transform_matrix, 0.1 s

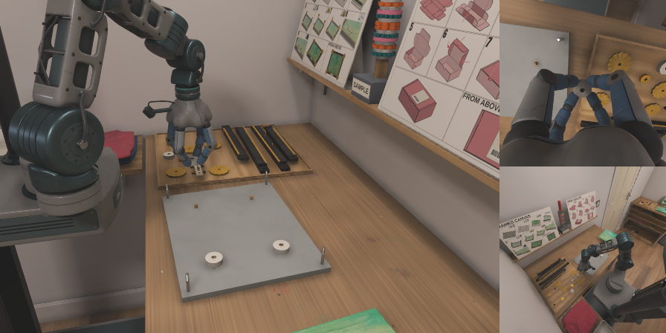R 356 94 94, 0 1 -100, 57 82 1, 28, tips 0 -23 156, 23 0 157, 0 24 157, -24 0 157. Base. Camera 280 -845 520, 21 87 -44, 97 -24 1
matrix: -0.820 0.573 0.001 0.356 0.573 0.820 0.006 0.094 0.002 0.005 -1.000 0.094; gripper: 0.028; thumb: 0.000 -0.023 0.156; index: 0.023 0.000 0.157; middle: 0.000 0.024 0.157; ring: -0.024 0.000 0.157
base: 0.000 0.000 0.000

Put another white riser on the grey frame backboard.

matrix: -0.819 0.574 -0.002 0.353 0.574 0.819 -0.002 0.036 0.001 -0.003 -1.000 0.094; gripper: 0.013; thumb: 0.000 -0.010 0.150; index: 0.001 0.000 0.146; middle: 0.000 0.002 0.146; ring: -0.003 0.000 0.146
